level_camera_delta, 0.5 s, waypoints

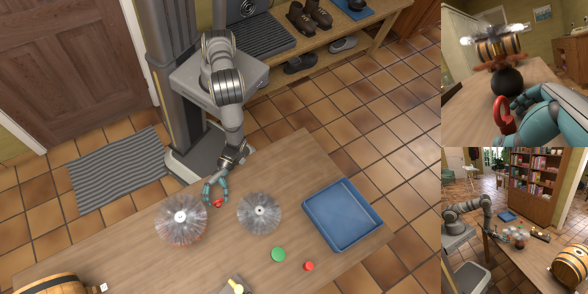R -7 940 308, 18 47 -86, -96 -9 -25, 45, tips 13 11 105, 18 68 105, 4 69 105. Base. Camera 956, 0 87 49, 100 0 0

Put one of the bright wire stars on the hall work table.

R494485526500500500523t500488500i500512500m500511500 B500500500
